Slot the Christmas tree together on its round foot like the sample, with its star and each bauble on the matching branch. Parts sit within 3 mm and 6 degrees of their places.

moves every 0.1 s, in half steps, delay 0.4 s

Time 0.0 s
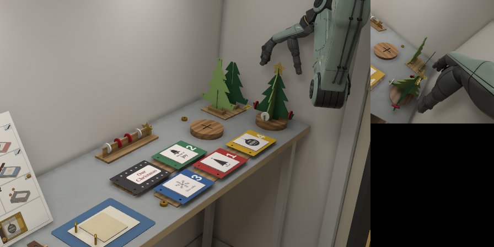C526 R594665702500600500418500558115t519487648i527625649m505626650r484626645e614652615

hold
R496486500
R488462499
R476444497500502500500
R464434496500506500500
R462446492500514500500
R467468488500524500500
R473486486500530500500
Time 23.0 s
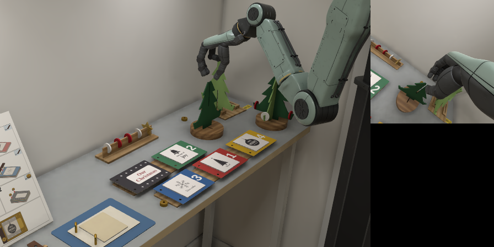C526 R531662669491599505418490556024t520534648i530577650m508578650r487548580e598653588

R500488500498508502500
R500478500496516504500
R500470500494524506500
R500466502492530508500
R502466502492532508500
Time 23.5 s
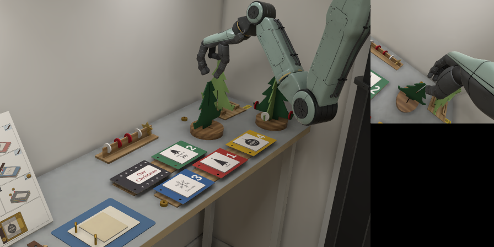C526 R531661669491599504419490558024t520534648i530577650m508578650r487548580e598653589

R502468500492534508500
R502474500493534510500
R502478500493534510500
R502482498493534510500
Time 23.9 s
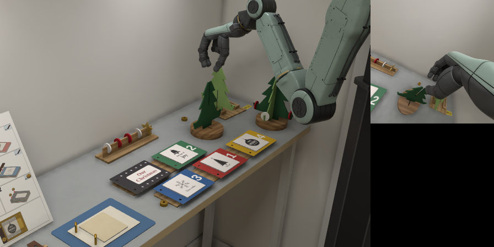C526 R531654669486599501434490574024t520534648i530577650m508578650r487548580e597652590

R500484498495534510500
R502486500497532510500
R502486500497532510500
R502490498497528510500
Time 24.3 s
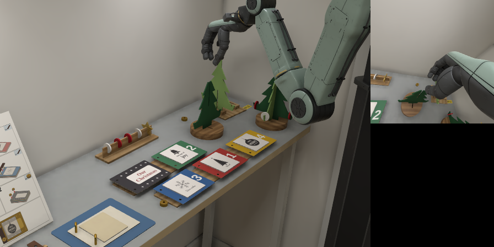C526 R531648669478598500456490589024t520534648i530577650m508578650r487548580e596652589

R500494498498524508500
R500494498498520506500
R500496500500514504500
R500498500500508502500
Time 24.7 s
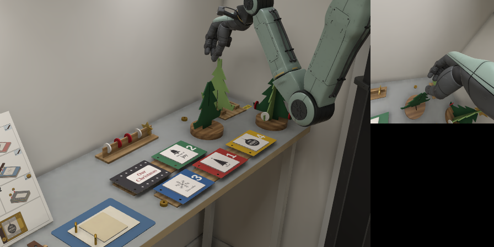C526 R531646669472596503477490597024t520534648i530577650m508578650r487548580e595653588

hold
hold
hold
hold
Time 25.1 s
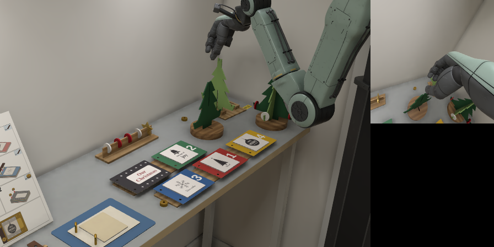C526 R531645669468595507491490599024t520534648i530577650m508578650r487548580e595653586

R500504500
R500518500e502518498
R502534500e502536498
R500542500e502544498
R500538500e500540500
R500526500e498532502
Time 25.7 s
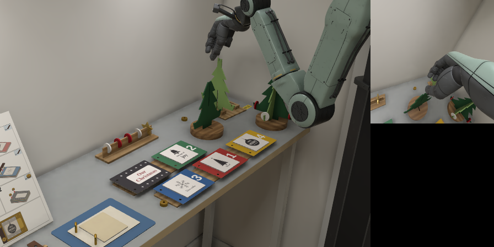C526 R531645669468595506491490599024t520534648i530577650m508578650r487548580e595653586

Re498516502
R500500500
hold
hold
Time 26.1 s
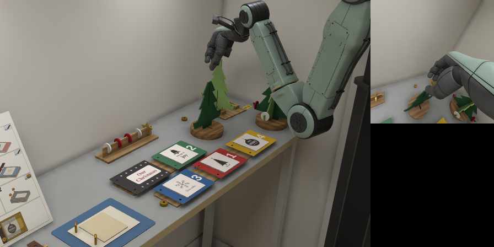C526 R531655669468595506491490599024t520534648i530577650m508578650r487548580e595663586

R516510509500508504500
R533520520500518506500
R552528533502526508500
R564534540501532510500
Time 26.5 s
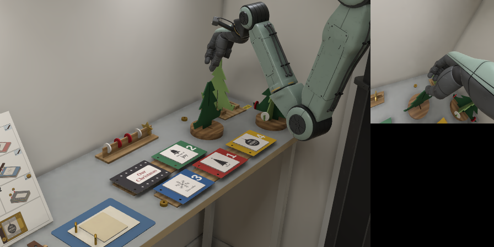C526 R531654669468595506491490599024t520534648i530577650m508578650r487548580e595663586

R566536540501534512500
R560534536503536512500
R549528527505536512500
R537522520505536510500
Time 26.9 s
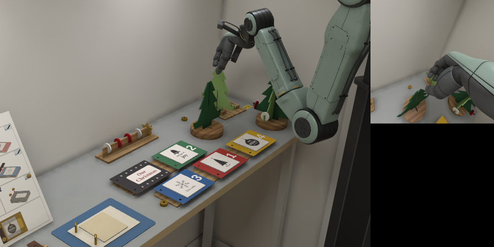C526 R541660676464593513510490599024t520534648i530577650m508578650r487548580e600664581

R529518514505536510500
R523516511505536510500
R519518511505536510500
R513522513508534508500
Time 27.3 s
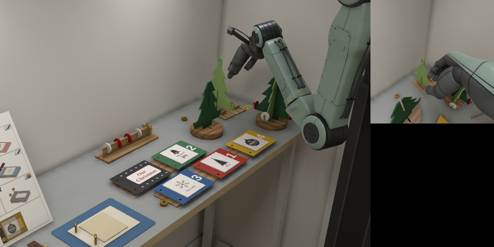C526 R551666682461589523534490594024t520534648i530577650m508578650r487548580e604665577

R507530516508530506500
R501536520506526506500
R497538522504518504500
R491534520502508502500
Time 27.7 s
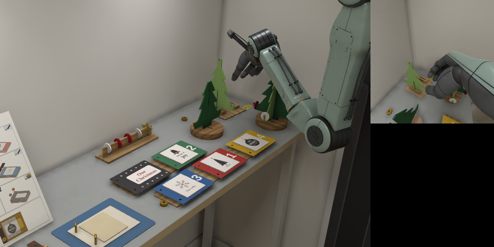C526 R556670686462584537558491581024t520534648i530577650m508578650r487548580e606665574

R493522512
hold
hold
hold
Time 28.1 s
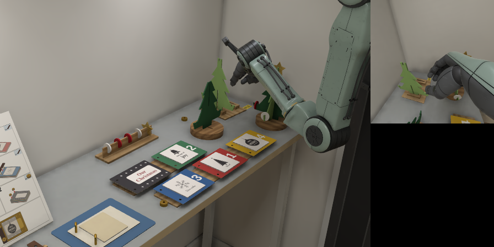C526 R556678691465581547571491570024t520534648i530577650m508578650r487548580e604665575

hold
hold
R491518512500502500500
R483538523
